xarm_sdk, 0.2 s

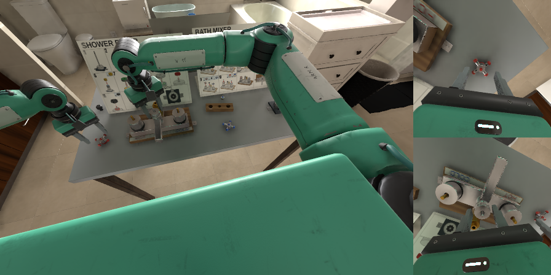R 537 95 121, 1 0 -100, -52 86 0, 46. L 525 350 54, 0 0 -100, -48 88 0, 59. Base. Camera 123 -14 525, 52 -13 -85, -24 -97 0
right.set_servo_cartesian([536.5, 94.7, 120.5, -179.8, 0.4, -149.0])
right.set_gripper_position(359)
left.set_servo_cartesian([524.9, 349.8, 53.9, 180.0, 0.3, -151.6])
left.set_gripper_position(459)
base.move(0.0, 0.0, 0.0)

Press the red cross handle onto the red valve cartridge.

right.set_servo_cartesian([536.4, 95.0, 119.6, -179.9, 0.2, -137.8])
left.set_servo_cartesian([524.9, 349.7, 53.8, 180.0, 0.3, -151.6])
base.move(0.1, 0.0, 0.0)
